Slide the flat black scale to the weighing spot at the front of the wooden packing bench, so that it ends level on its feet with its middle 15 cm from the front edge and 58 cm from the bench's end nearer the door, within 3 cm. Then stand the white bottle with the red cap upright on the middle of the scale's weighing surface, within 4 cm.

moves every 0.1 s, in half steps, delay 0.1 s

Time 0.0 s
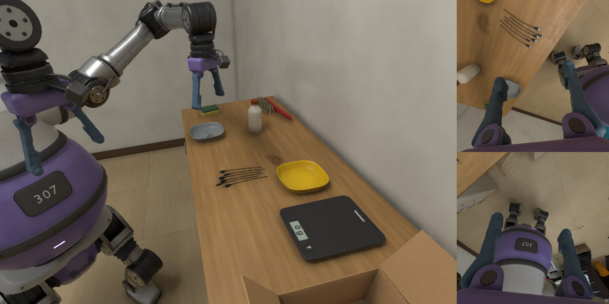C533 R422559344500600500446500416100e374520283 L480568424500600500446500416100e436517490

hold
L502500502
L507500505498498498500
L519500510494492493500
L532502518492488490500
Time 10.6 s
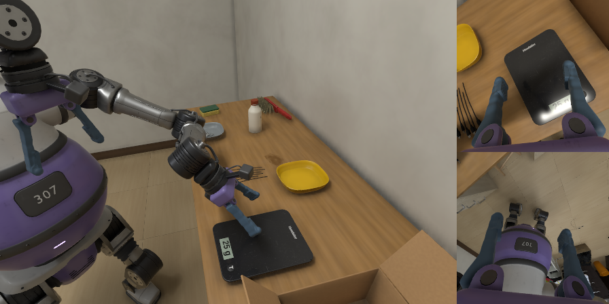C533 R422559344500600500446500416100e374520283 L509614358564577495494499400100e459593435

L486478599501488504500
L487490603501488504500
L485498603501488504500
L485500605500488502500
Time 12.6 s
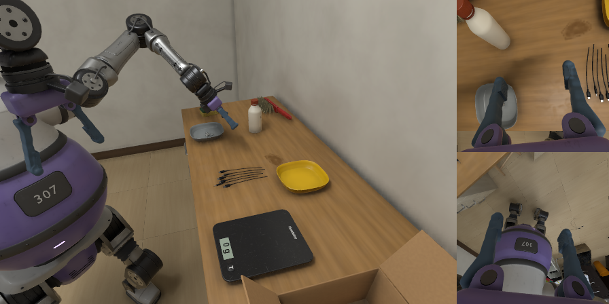C533 R422559344500600500446500416100e374520283 L493607471551584518534499406100e414526510

L513504589500490502500
L522508565500492502500
L528508537500494502500
L519506514
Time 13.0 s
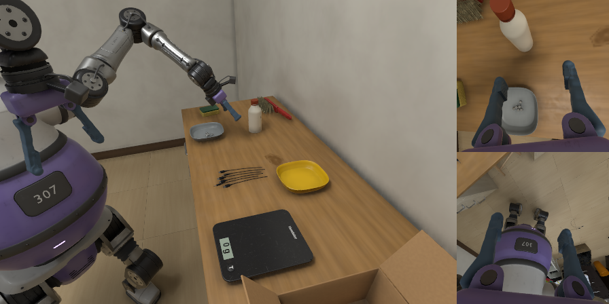C533 R422559344500600500446500416100e374520283 L497608488549585521540500408100e408521509

L507502503
hold
hold
L515512513
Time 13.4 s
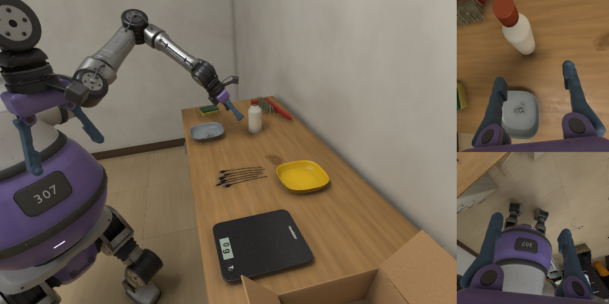C533 R422559344500600500446500416100e374520283 L499608489548585522541500409100e410522509

L535524529
L552534542
L561538546
L566538543
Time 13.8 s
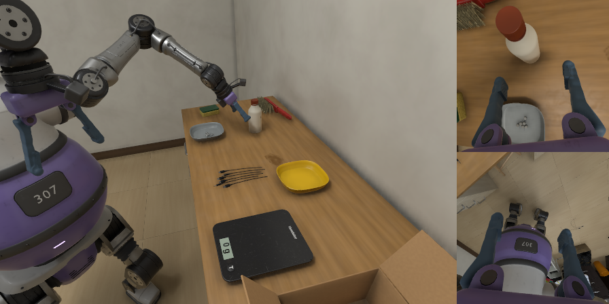C533 R422559344500600500446500416100e374520283 L507614496548585522541500409100e415527510

L567534535500500500482
L554526525
L541516518
L520506508
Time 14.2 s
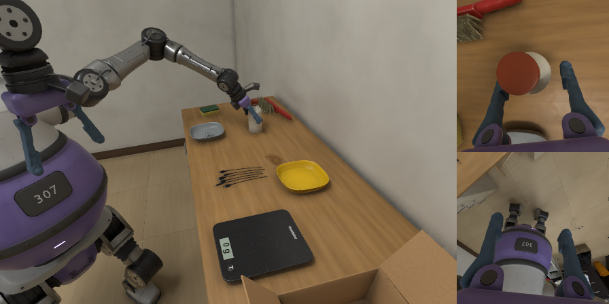C533 R422559344500600500446500416100e374520283 L520621503547585521541500409083e423538509

L506502501
L500500500
L500500500502500498468
hold
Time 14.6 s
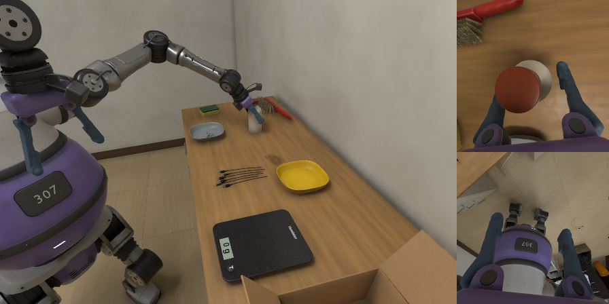C533 R422559344500600500446500416100e374520283 L522622504548585522541500409078e425541509

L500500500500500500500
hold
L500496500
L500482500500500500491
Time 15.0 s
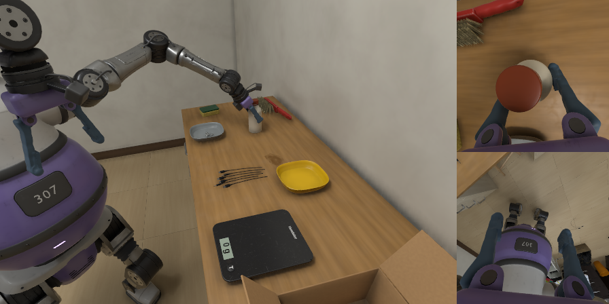C533 R422559344500600500446500416100e374520283 L522622504548585522541500409055e425541509

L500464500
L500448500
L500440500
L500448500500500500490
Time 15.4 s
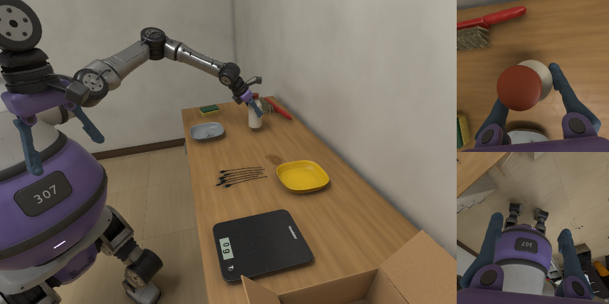C533 R422559344500600500446500416100e374520283 L522613504549585522541500409057e423538509

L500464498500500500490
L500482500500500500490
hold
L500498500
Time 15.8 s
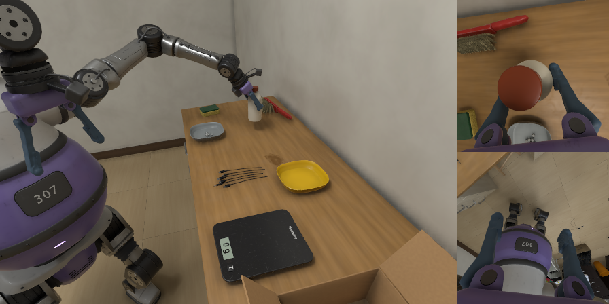C533 R422559344500600500446500416100e374520283 L522606504548585522541500409057e421535510

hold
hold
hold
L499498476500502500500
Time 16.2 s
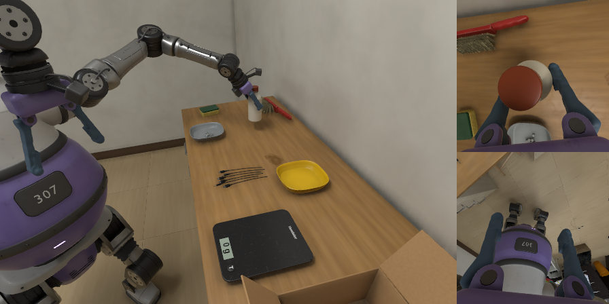C533 R422559344500600500446500416100e374520283 L522606504548585522541500409056e421535510

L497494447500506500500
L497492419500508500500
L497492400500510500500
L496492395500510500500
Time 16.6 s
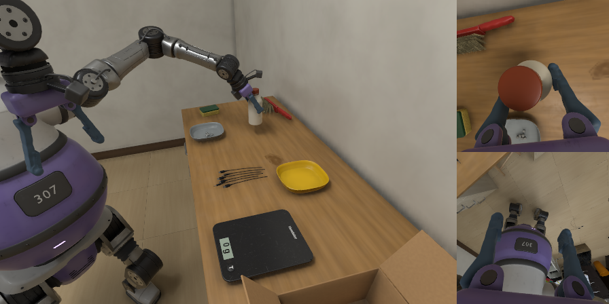C533 R422559344500600500446500416100e374520283 L522605490549585520537500407054e422537509

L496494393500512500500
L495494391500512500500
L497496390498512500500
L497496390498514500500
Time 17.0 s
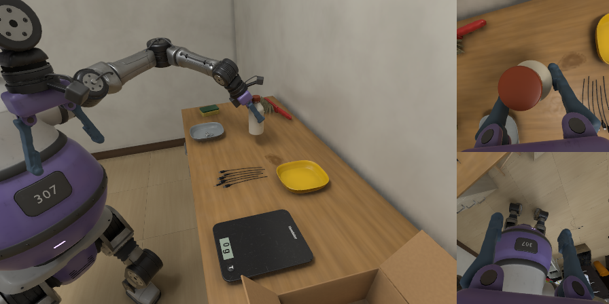C533 R422559344500600500446500416100e374520283 L520604466551585515529500404054e429546508

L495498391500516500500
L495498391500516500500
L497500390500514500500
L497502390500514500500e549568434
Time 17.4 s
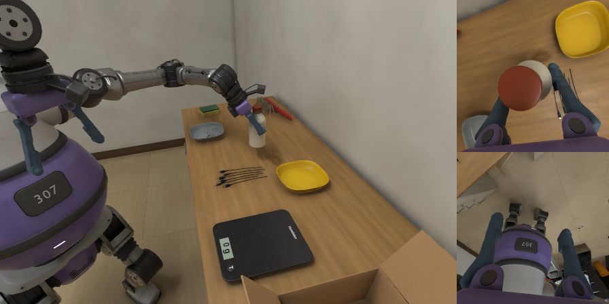C533 R422559344500600500446500416100e374520283 L519603442552585509517500402054e439566500

L495502391500516498500
L495500391500516498500
L495500391500516500500
L497500390498516500500
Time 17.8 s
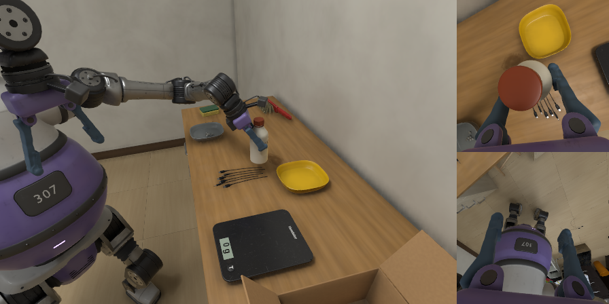C533 R422559344500600500446500416100e374520283 L518604417553585503506500400054e450580484

L495500391498514500500
L495500391500514500500
L495500391500516498500
L495500391500516498500
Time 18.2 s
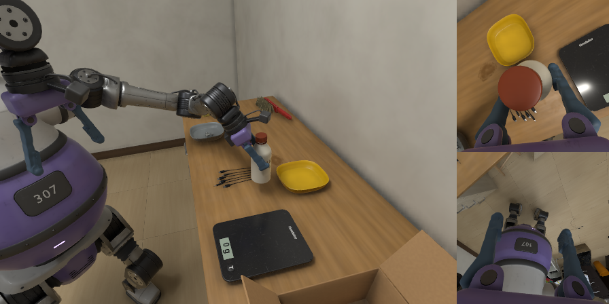C533 R422559344500600500446500416100e374520283 L518604393553585497495500400054e457586465

L493500391500516500500e519500418
L493500391498516500500e516496419
L495502391498516500500e511496416
L496512395500514498500
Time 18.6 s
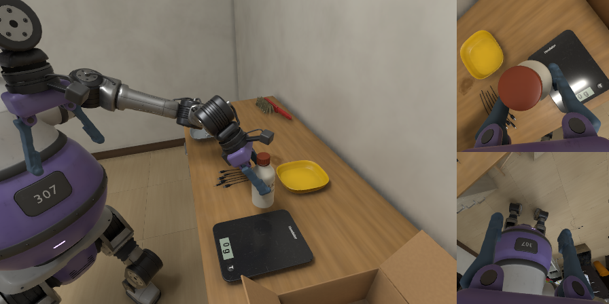C533 R422559344500600500446500416100e374520283 L516604368552585491482500402054e462587446

L496526405500512498500
L497544435498508500500
L497552468
L500546490
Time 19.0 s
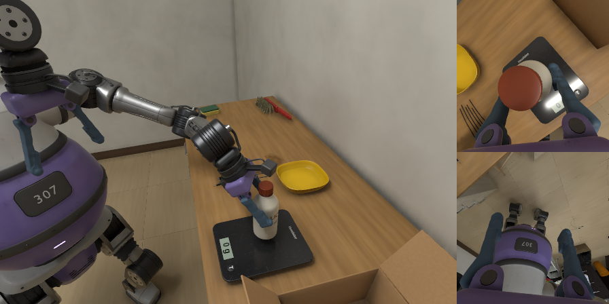C533 R422559344500600500446500416100e374520283 L516612351551585487475500403054e461588430

L500532498
L500514502
L498508502
hold
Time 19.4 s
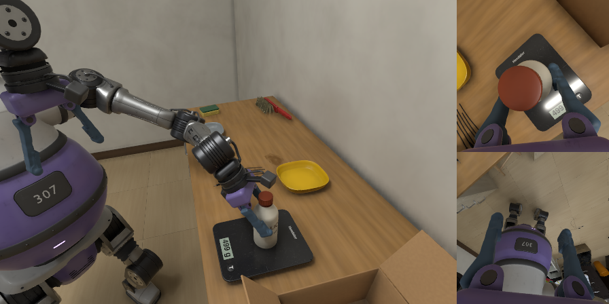C533 R422559344500600500446500416100e374520283 L516616350552585486475499403054e460591430

hold
L500508502502500500537
L498504502502500500540
L487490507502500502540
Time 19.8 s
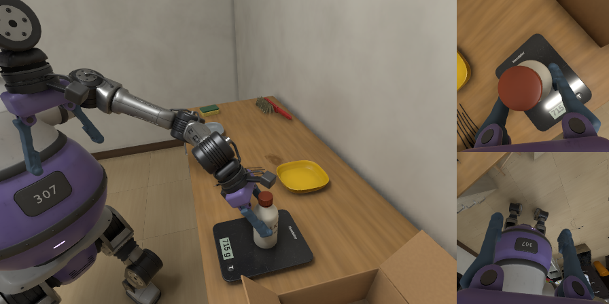C533 R422559344500600500446500416100e374520283 L515616350552584486475500403054e460591430

L473470510500500502540
L458446513500500500527
L444434514500500500505e509482514
L442430514
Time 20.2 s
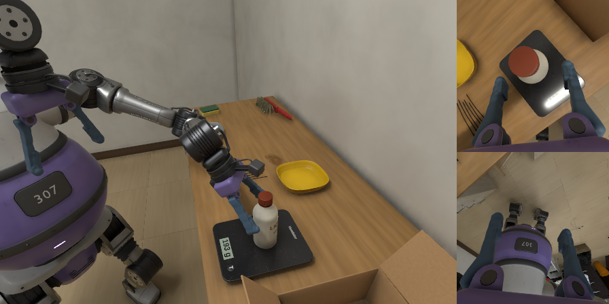C533 R422559344500600500446500416100e374520283 L508608352551585487475500403100e460590432

L446434516
L455448511
L469462507
L484482503
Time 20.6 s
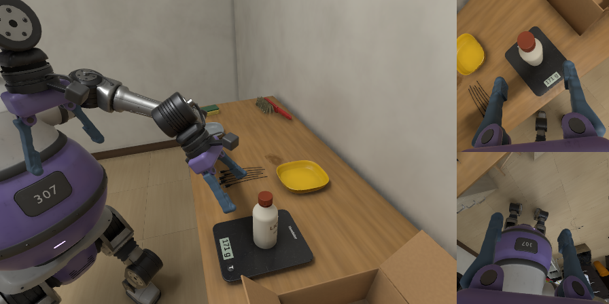C533 R422559344500600500446500416100e374520283 L497595355552585486475500403100e462586433

hold
hold
hold
hold
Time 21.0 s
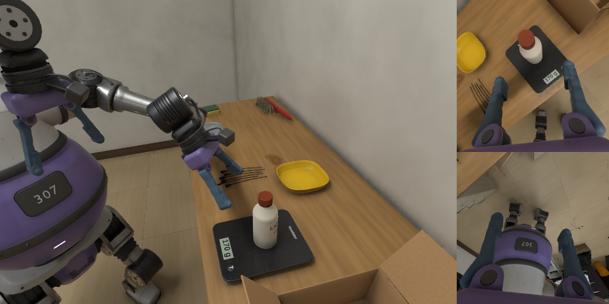C533 R422559344500600500446500416100e374520283 L496594355551585487475500403100e462586433

hold
hold
hold
hold
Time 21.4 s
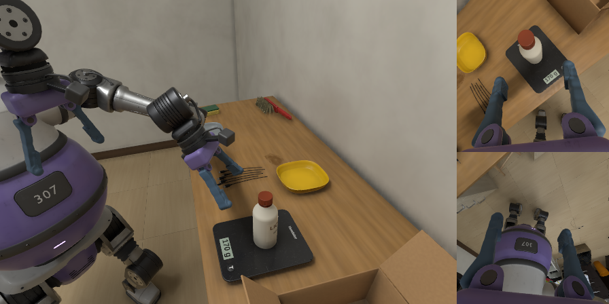C533 R422559344500600500446500416100e374520283 L496594355551585487475500403100e462586433

done
